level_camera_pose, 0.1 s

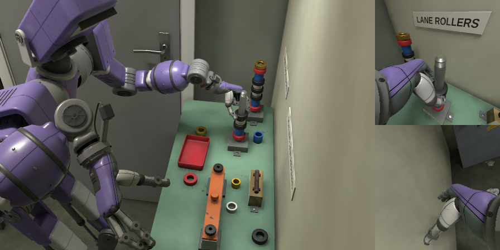R -55 594 460, 85 52 -5, -21 25 -95, 96, tips 15 -12 123, 21 106 124, 4 106 125, -13 107 122. L 194 920 1151, 34 83 -44, -78 -1 -62, 27, tips 16 -18 124, 16 -76 125, 6 -45 63, -10 -43 56. Base. Camera 1852, 0 65 76, 100 0 0
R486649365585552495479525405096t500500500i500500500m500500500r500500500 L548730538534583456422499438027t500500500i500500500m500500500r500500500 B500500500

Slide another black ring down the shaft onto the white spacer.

L548733538534583456422499438012t501491499i500508499
